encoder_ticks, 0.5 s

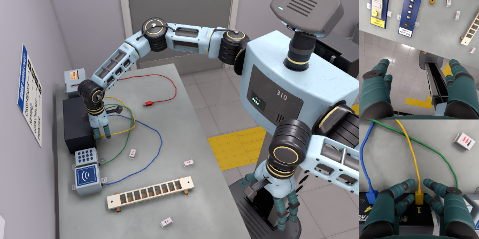R joints 94 55 -114 72 -81 72 121, 538 -399 49, 0 0 -100, 28 96 0, 15, tips 18 -16 131, 19 16 131, -19 17 131, -19 -16 132. L joints 138 64 -110 126 -60 98 -30, 345 223 294, 0 0 -100, 0 -100 0, 112, tips 19 66 131, 19 -66 131, -19 -66 131, -19 66 131. Torso joints 721. Base. Camera 722 420 983, -37 -57 -74, -83 55 0
3122,2677,756,2871,1122,2863,3426,15,18,-16,131,19,16,131,-19,17,131,-19,-16,132,3621,2780,798,3484,1369,3162,1711,112,19,66,131,19,-66,131,-19,-66,131,-19,66,131,721,0,0,2048

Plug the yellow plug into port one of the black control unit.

3187,2733,740,2948,1115,2902,3444,25,18,-21,131,19,21,131,-19,21,131,-19,-21,131,3622,2780,798,3485,1370,3162,1712,112,19,66,131,19,-66,131,-19,-66,131,-19,66,131,721,0,0,2048
